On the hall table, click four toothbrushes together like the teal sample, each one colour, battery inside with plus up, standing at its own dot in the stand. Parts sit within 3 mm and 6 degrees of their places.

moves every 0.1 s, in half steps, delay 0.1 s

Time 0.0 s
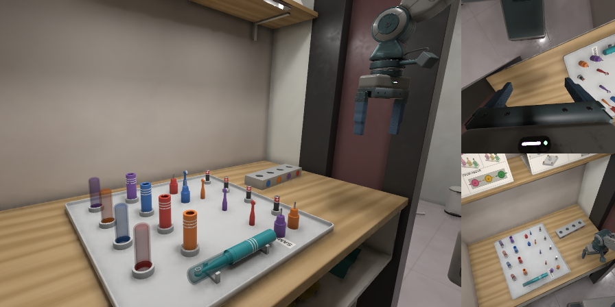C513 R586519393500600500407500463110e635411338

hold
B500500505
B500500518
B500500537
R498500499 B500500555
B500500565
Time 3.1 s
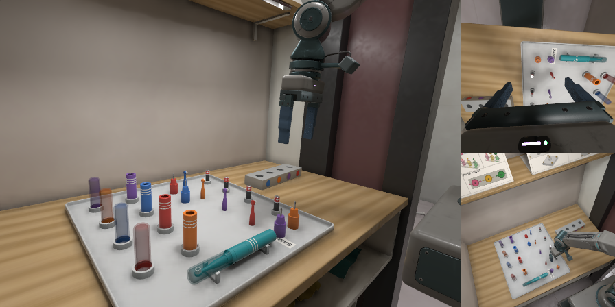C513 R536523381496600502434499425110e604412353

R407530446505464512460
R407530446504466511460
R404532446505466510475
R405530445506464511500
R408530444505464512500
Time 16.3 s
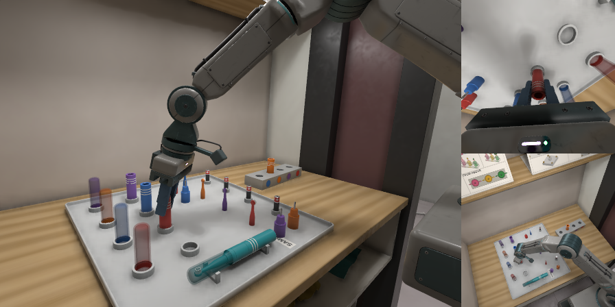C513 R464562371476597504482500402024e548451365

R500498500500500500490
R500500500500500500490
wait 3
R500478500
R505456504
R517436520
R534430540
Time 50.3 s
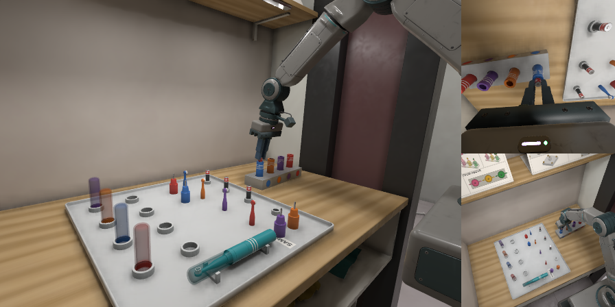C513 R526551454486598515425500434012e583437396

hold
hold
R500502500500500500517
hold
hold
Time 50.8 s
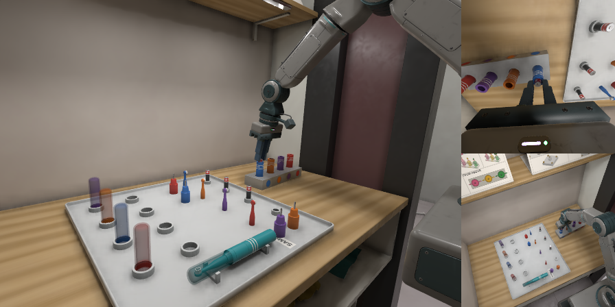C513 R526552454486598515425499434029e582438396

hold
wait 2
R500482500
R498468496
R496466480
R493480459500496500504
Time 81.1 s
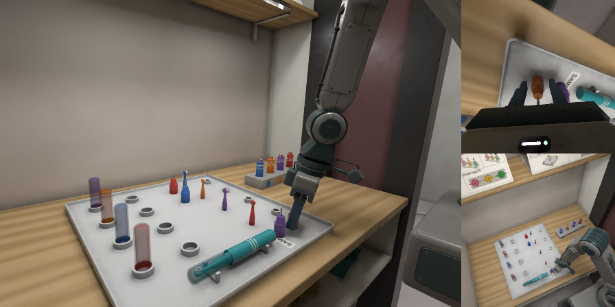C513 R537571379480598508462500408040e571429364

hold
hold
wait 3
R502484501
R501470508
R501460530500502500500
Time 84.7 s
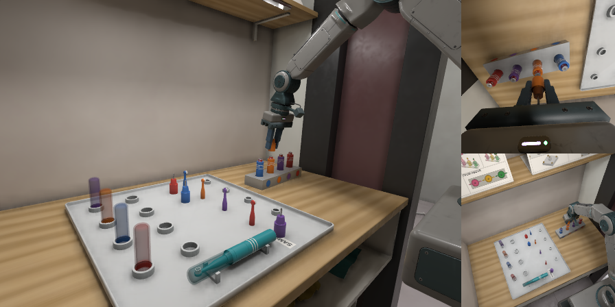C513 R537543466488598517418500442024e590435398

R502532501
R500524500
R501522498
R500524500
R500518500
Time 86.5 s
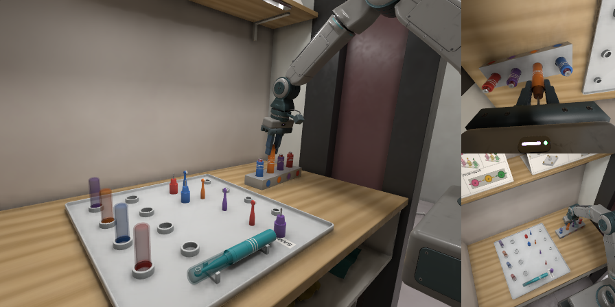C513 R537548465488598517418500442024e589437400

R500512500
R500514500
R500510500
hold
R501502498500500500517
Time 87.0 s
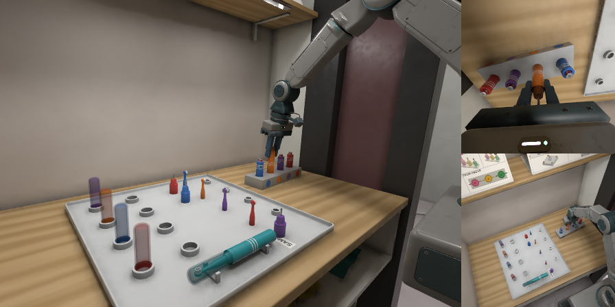C513 R537550465488598517418500442024e588438401

hold
hold
hold
hold
hold
R500480500
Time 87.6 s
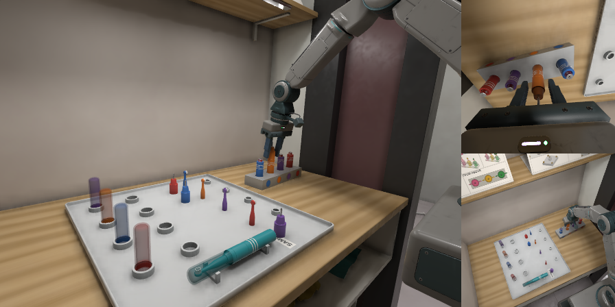C513 R537551465488598517418500442041e588438401

R500456500
R500430500
R500418497
R499422486
R501440469
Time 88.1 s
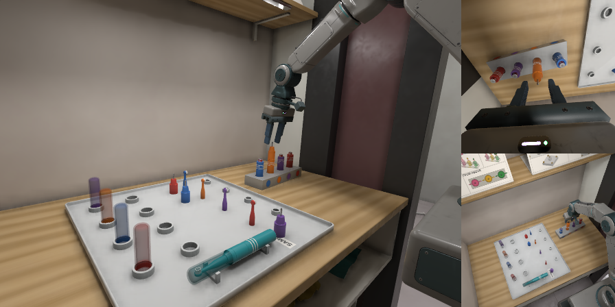C513 R537536465488598517418500442041e591433396

R497470442500490500500
R496496420500480500504e520470464
R494514403498476499500e519472463
R494522394498476499500
R493526388500478500500
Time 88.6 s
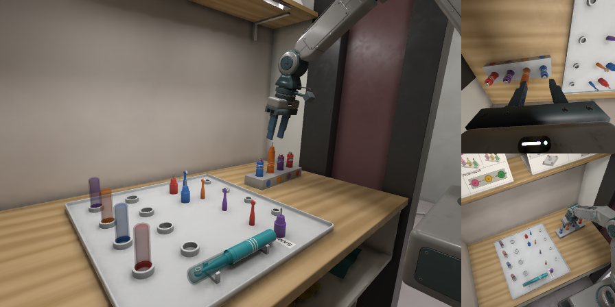C513 R536532446486598515427500432045e596425386

R493526388500478500500
R495526390500478500500
R493526391500476500500
R495526390498476499500
R495526390498478499500
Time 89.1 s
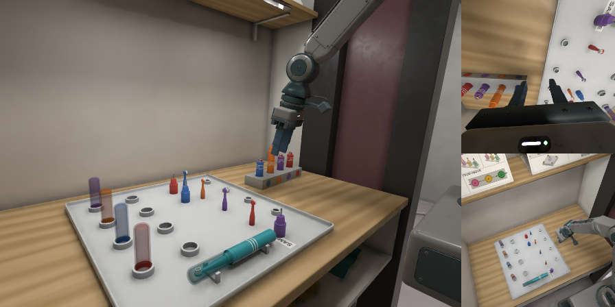C513 R534539417483598512443500418045e597419375

R495526390500478500500
R495526390500478500500
R495526390498478499500
R492524393498478499500
R493524401499476502500
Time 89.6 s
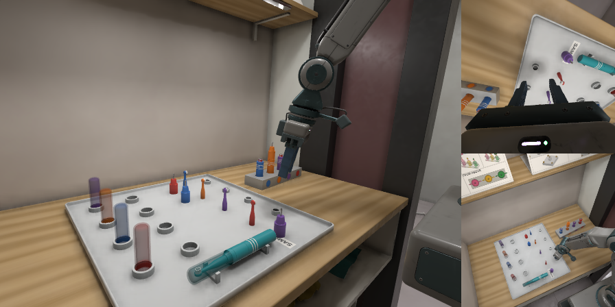C513 R533545388481598508460500408045e594417366

R495524411499474502500
R495530429500482500500
R493534444
R492532467
R495526488
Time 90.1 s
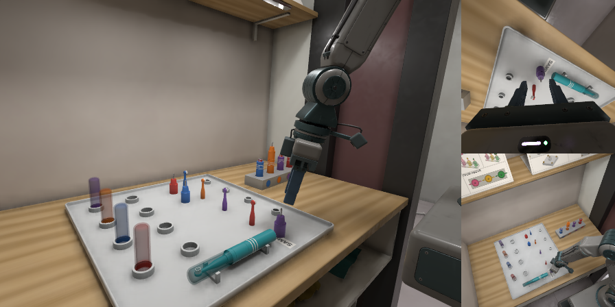C513 R531553369480598506474500403045e587418360

R497514500
R499506502
hold
hold
hold
hold
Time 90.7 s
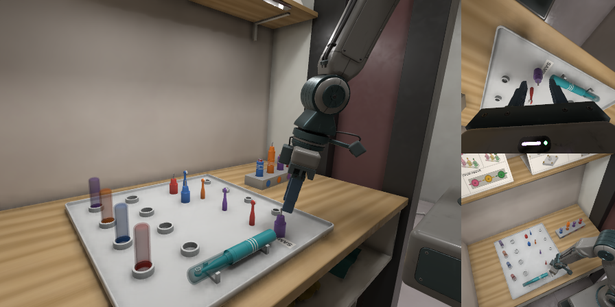C513 R530556368480598506474500404045e583420359

hold
R499512502
R495528503
R492542503
R490548502
R490546502
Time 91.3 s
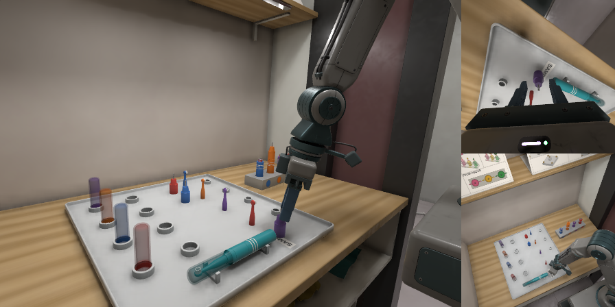C513 R529562369480598506473500404045e578423359

R489542504
R492534503
R496524502
hold
R500502500
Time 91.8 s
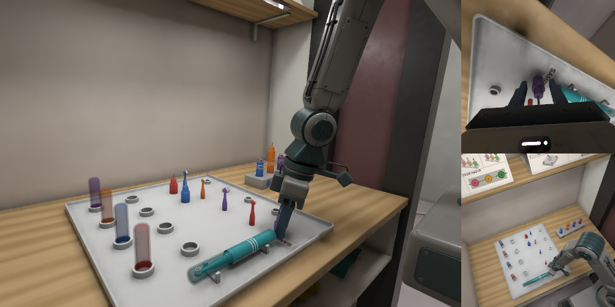C513 R527571370480598506474500404045e567430359

hold
R500500500499500502460
R500500500500500500460
R500500500500500500475
hold
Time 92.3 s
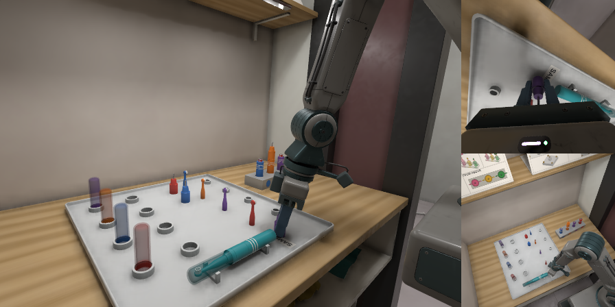C513 R527571370480598506474500404024e567430359

hold
hold
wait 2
R503482503
R502464510
R508452533
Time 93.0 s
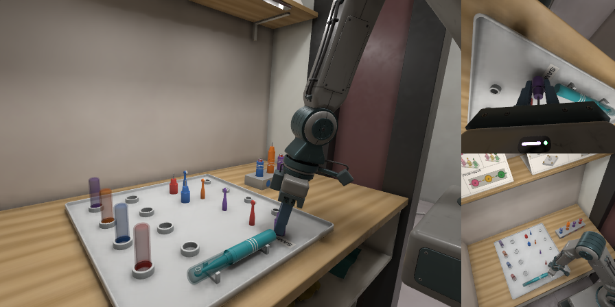C513 R527569370480598506474500404024e568429359

R513450561
R516450585498504499500
R518454595498510499500
R520458596500522500500
R520462596500530500500
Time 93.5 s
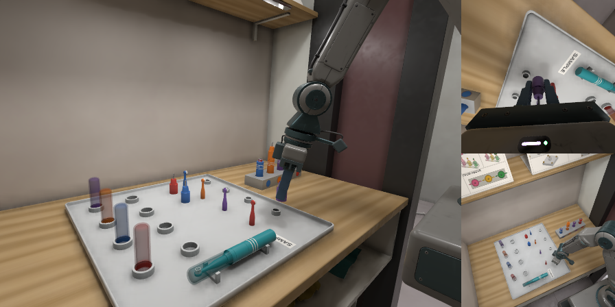C513 R531556388480598506469499405024e585423372

R520462596500534500500
R520464602500532500500
R520464605502528501500
R520464605501524498500
R522466603501522498500
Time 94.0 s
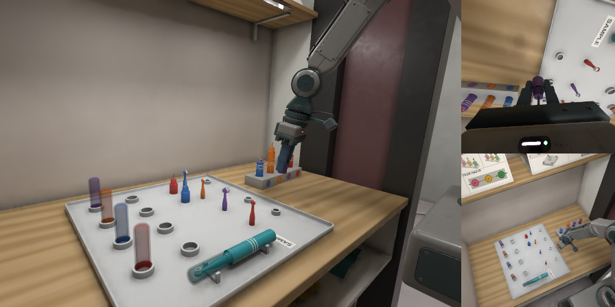C513 R536548412482598511446499416024e595421378

R522466603500522500500
R522466606502524501500
R522468606500526500500
R520472605500530500500
R522474603500534500500
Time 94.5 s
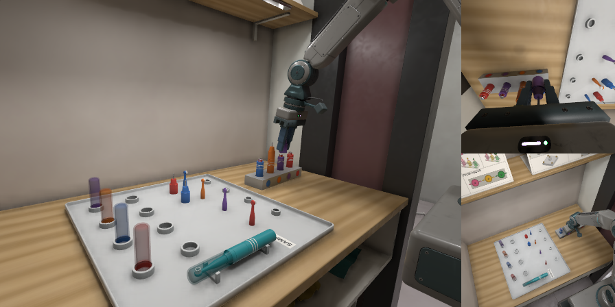C513 R541539439485598514429499429024e599423386

R520480599502534501500
R520484596503530500500
R518496595501518498500
R518508592
R515526574
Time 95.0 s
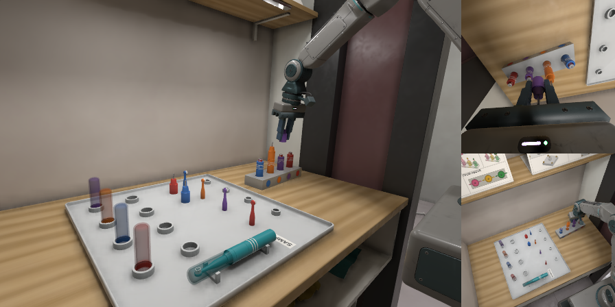C513 R547534465490598518413500450024e598429395

R509538550
R503536524502500501500
R500528506e501514517
R501514498
R501506498
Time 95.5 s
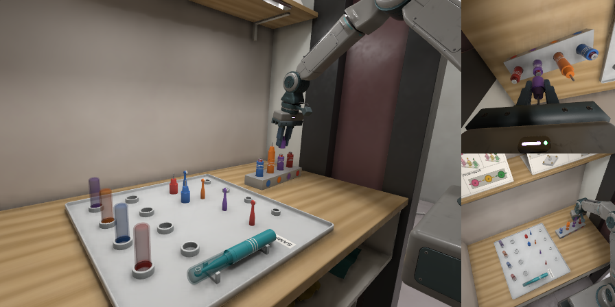C513 R549543477489598518413500450024e597437404

hold
hold
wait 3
R497516500
R497530500
R497532500
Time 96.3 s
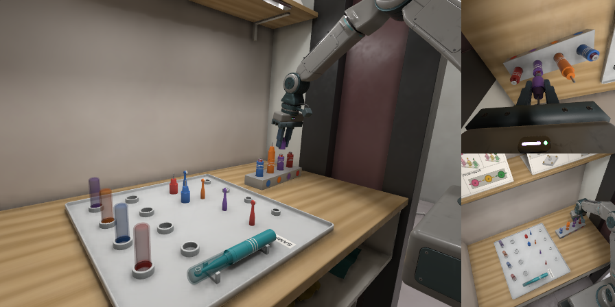C513 R549544477489598518413500450024e597438405

R500524500
R501524498
R502526501
hold
R500514500
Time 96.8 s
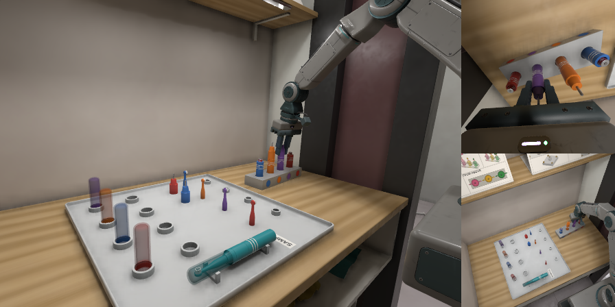C513 R549550477489598518413500450024e596441407

hold
hold
R500502500
R500492500
R500486500
R500484500
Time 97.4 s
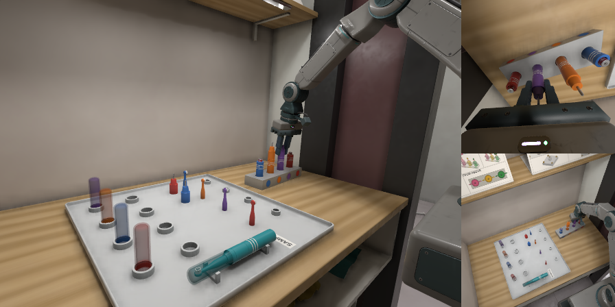C513 R549550477489598518413500450024e596440407

R500490500
hold
hold
hold
hold
R500506500
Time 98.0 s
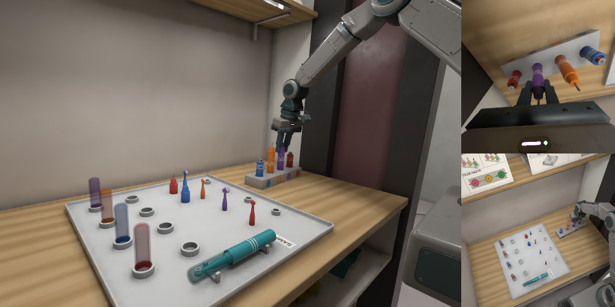C513 R549548477489598518413500450024e596439407

R500512500
R500514500
R500508500
R500504500
R500502500500500500517
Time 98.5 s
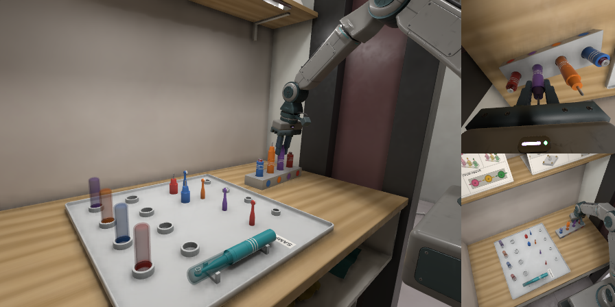C513 R549550477489598518413500450024e596440407

hold
hold
hold
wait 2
R500480500
R501456498
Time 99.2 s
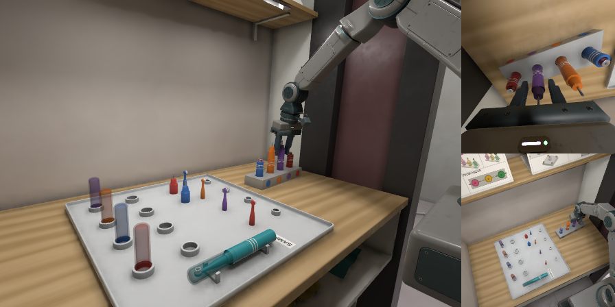C513 R549551477489598518413500450041e596441407

R500426500
R498412496
R486416488
R471436472
R445466453500494500500
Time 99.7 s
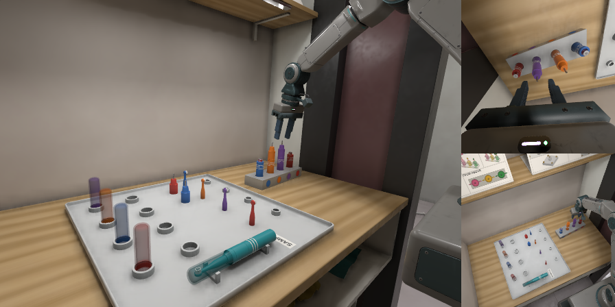C513 R548533476489598518413500450041e598434401

R429490436500486500504
R420508428500478500500
R417518425500472500500
R417526425498472499500
R415528427500476500500
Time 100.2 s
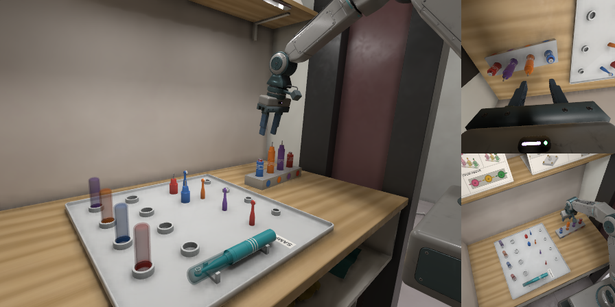C513 R530530460487598517421500438045e592431394

R417530425500480500500
R418530424500480500500
R417530425500480500500e458520493
R417528428500480500500
R418528427499480502500
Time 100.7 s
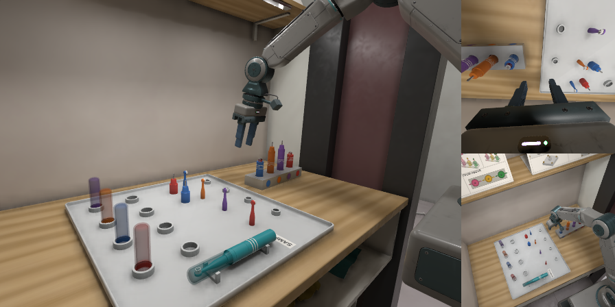C513 R510537442485598514434500425045e581435392

R417528425499480502500
R417530425500476500500
R420530428500472500500
R424530432500474500500
R429530439502482501500
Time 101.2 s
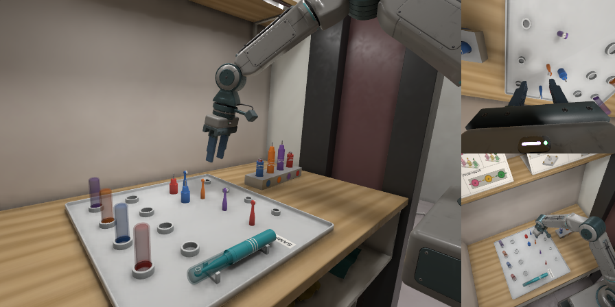C513 R486546421482598509452500412045e568443389

R438532449502490501500
R452532461
R472530481
R487524494
R496514502
